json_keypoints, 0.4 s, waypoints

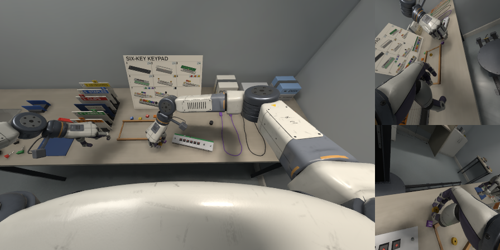R 373 137 48, 1 0 -100, -70 72 -1, 12, tips 15 34 124, 24 60 125, 6 61 125, -10 41 58, -21 39 53. L 360 410 92, 0 0 -100, -43 90 0, 41, tips 15 -9 117, 15 -85 118, 7 -44 74, -10 -40 66, -22 -39 59. Base. Head 0 58. Camera 119 0 629, 53 0 -85, 0 -100 0
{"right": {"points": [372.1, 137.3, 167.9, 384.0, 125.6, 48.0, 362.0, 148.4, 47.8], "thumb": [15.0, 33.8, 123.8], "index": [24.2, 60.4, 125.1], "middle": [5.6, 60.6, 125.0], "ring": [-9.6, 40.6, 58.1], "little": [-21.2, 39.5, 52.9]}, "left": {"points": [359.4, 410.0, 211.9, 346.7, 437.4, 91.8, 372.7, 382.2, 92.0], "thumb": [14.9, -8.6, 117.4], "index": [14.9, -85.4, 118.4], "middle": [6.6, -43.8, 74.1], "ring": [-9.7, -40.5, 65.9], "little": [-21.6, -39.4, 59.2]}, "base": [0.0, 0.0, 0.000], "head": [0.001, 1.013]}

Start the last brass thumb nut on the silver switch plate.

{"right": {"points": [363.0, 17.4, 187.9, 373.1, 17.1, 67.9, 353.1, 16.8, 67.9], "thumb": [16.2, 46.2, 119.8], "index": [22.5, 52.9, 122.4], "middle": [5.5, 54.3, 122.3], "ring": [-9.6, 41.2, 57.0], "little": [-20.9, 40.1, 52.0]}, "left": {"points": [359.1, 410.1, 211.5, 346.5, 436.8, 91.3, 372.6, 381.8, 91.8], "thumb": [14.9, -8.5, 117.4], "index": [15.0, -85.2, 118.4], "middle": [6.6, -43.1, 73.7], "ring": [-9.7, -40.7, 65.2], "little": [-21.5, -39.6, 58.5]}, "base": [0.0, 0.1, 0.000], "head": [0.015, 1.011]}
